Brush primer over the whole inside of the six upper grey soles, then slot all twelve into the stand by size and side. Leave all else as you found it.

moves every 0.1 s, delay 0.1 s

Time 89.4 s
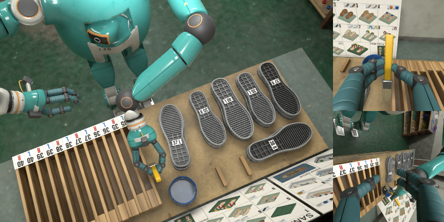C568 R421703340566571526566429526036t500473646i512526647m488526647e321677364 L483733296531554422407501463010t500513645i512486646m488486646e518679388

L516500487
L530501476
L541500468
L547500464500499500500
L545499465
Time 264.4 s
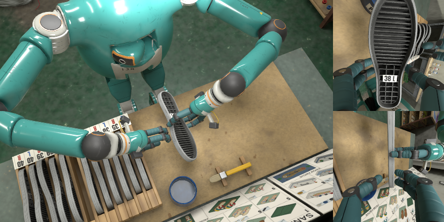C568 R488719315566571527566429526026t500478645i512521647m488521646e378677320 L503732333436573476432431473064t500543645i512460646m488463646e583710405

L497499499499499501500
hold
hold
R501502500t500498500i500502500m500502500
R502503500501500500500
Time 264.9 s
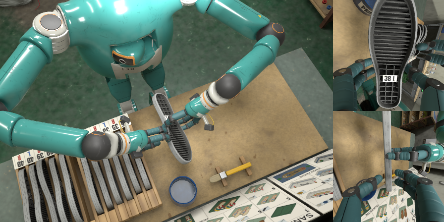C568 R488719315566571527566429526026t500478645i512521647m488521646e378677320 L500731331434571474434430474063t500543645i512460646m488463646e582711403

R505506501502500500500
R507509502502501500500
R510512503
R511513505501500500500
R509511504
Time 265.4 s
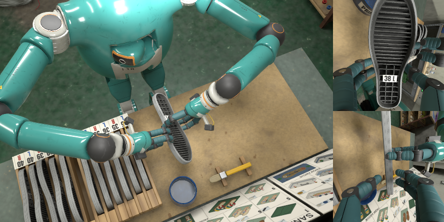C568 R491723316566570528566429524030t500476645i512523647m488523646e381679318 L500731331434571474434430474063t500543645i512460646m488463646e582711403

R506507503
L500499500
hold
hold
hold
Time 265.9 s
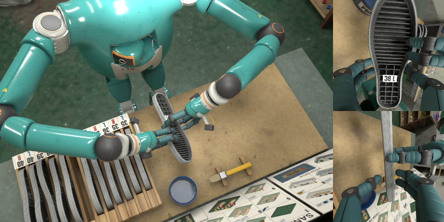C568 R494726317566570529566428523030t500476645i512523647m488523646e384681317 L500731331434571474434430474063t500543645i512460646m488463646e582710403

R501500500t500504500i500495500m500496500
hold
R501501500t500504500i500495500
Rt500504500i500495500m500496500
Rt500504500i500495500m500496500
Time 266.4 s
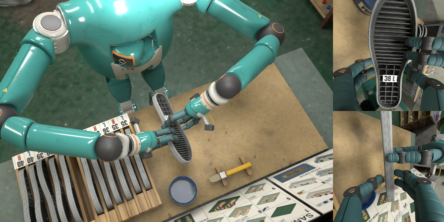C568 R495727317566570529566428523022t500480645i512519647m488519646e384681317 L500731331434571474434430474064t500543645i512460646m488463646e582710403

Rt500504501i500494500
Rt500504500i500499499m500496500
Rt500505500i500500499m500496500
Rt500500499m500496500
Rt500499500m500499501
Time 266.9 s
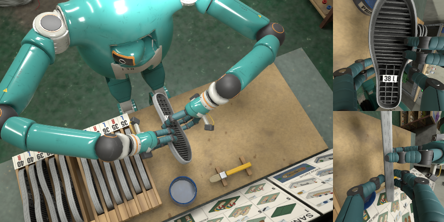C568 R495727317566570528566428523014t500485646i512517647m488514647e384681317 L500731331434571474434430474063t500543645i512460646m488463646e582710403

Rt500509497i500492498m500494498
Rt500519492i500485495m500489495
Rt500525488i500480492m500483492 Lt500481497i500516498m500514498
Rt500522488m500483492 Lt500493500i500505500m500505500
Rt500521489i500480492 L501500500t500501500i500499500m500499500
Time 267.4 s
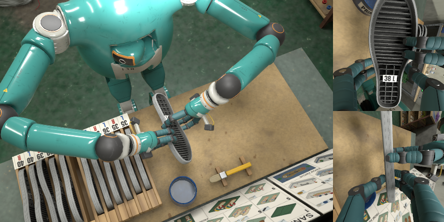C568 R495727317566570528566429523008t500488644i512515646m488512646e384681317 L500731331434571474434430474064t500543645i512460646m488463646e582710403

Lt500502500i500498500m500498500
R499499500i500482492 L503498501t500502500i500497500m500497500
R496498498499500501500m500484493 L512491505501500499500t500503500i500496500m500496500
R490498495498500503500 L521485511503500495500t500505500i500493500m500490500
R472496487495500507500e486486506 L525490519506500484500i500495500
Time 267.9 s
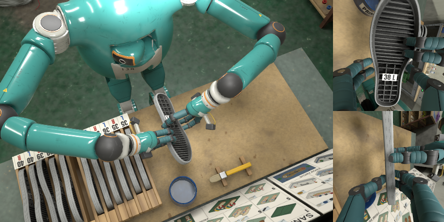C568 R493727317565571528567430524005t500489644i512511645m488511645e383680318 L503729332436572475433431473073t500548645i512456647m488459647e584707405

R454494478492501512500i500487494e477478511 L526500526510501474500t500501500m500494500
R442492472490502515500e474478514 L526508529513500468500
R439491471489501517500e474481515 L525511528514500466500
R439492471489501517500e478484514 L522511525512500469500t500499500
R440493470489502518500e480485514 L518510521510500475500
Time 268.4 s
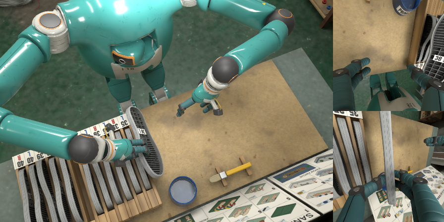C568 R469724305548586515580450532005t500489644i512511645m488511645e372671323 L517730345474596490411473464081t500550645i512452647m488452647e584693402

R440492470489502518500e481488514 L511505513506500484500
R440492470489501517500e483491513 L505502506503500493500
R440492470489501517500e485492512 L501500501501501498500
R442495471489501517500e487493511
R452503476491501514500
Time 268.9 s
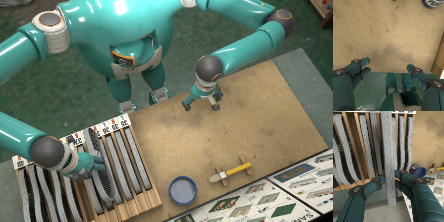C568 R436720289519598494592484536005t500489644i512511645m488511645e362665331 L523733352500600500407500463080t500550645i512452647m488452647e581689397

R465511483493501511500 L500499500
R481525491
R493531497499500503500
R499526499
R501516500
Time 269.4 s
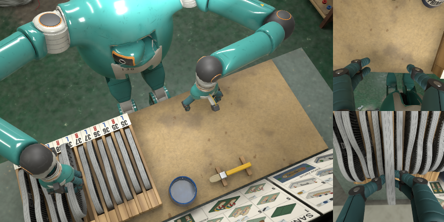C568 R419729281503599484593503536005t500489644i512511645m488511645e358667333 L523733352500600500407500463080t500550645i512452647m488452647e581689397

R501507501
hold
hold
R500500500500501501500
R499501500499501503500
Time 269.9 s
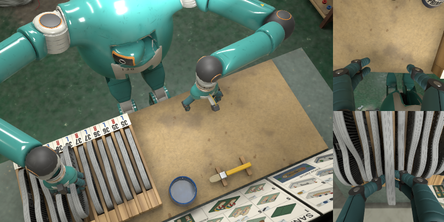C568 R420733281503599484593503536005t500489644i512511645m488511645e358668332 L523733352500600500407500463080t500550645i512452647m488452647e581689397

R499508500499501503500
R499517501500501502500
R499524501
R500526500
R500524501
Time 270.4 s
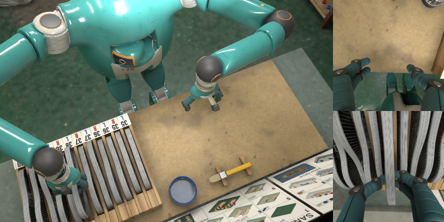C568 R419740281499599483594507534005t500489644i512511645m488511645e359670331 L523733352500600500407500463080t500550645i512452647m488452647e581689397

R500519502
R499512502
R499505502
hold
hold
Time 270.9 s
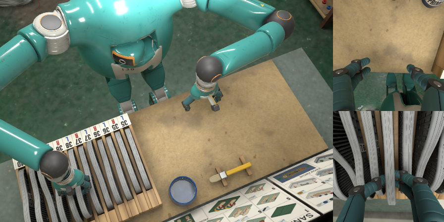C568 R419749281499599483594507534005t500489644i512511645m488511645e359673330 L523733352500600500407500463080t500550645i512452647m488452647e581689397

hold
Rt500511495i500493497m500492497
Rt500501500i500499500m500499500
Rt500499500i500501500m500501500
Rt500497500i500503500m500503500
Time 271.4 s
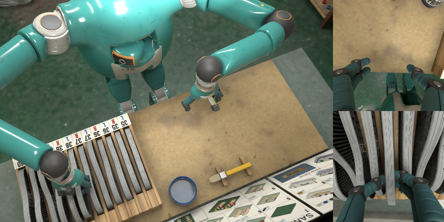C568 R419749282499599483594507534007t500488645i512512645m488512645e359673330 L523733352500600500407500463080t500550645i512452647m488452647e581689397

R500498500t500497499i500504500m500504500
R500494500t500493500i500506500m500507500e501494501
R500482500i500508501m500506501
R500469500t500494501i500507501m500505501
R500463501i500503501
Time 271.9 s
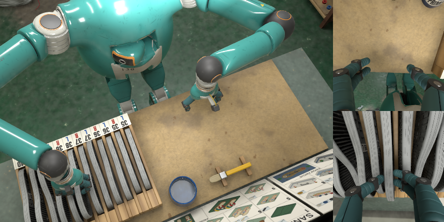C568 R419745282499599483594507534020t500481645i512519646m488518646e359671331 L523733352500600500407500463080t500550645i512452647m488452647e581689397

R500464501
R500472500i500499500m500501500
R500481499
R500491500
Ri500499500
